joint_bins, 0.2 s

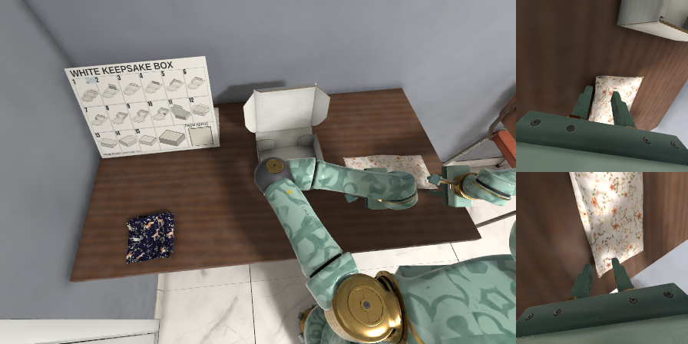R joints 116 38 -100 137 -152 104 -22, 483 -124 34, 47 1 -88, 88 2 47, 34. L joints 107 32 -92 135 -161 117 153, 480 95 33, 47 0 -88, 88 1 47, 34. Torso joints 141. Base. Camera 121 408 764, 50 2 -87, -1 -100 -2

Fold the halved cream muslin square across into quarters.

133 129 134 132 139 133 126 94 131 128 136 131 140 133 126 92 128 128 128 128
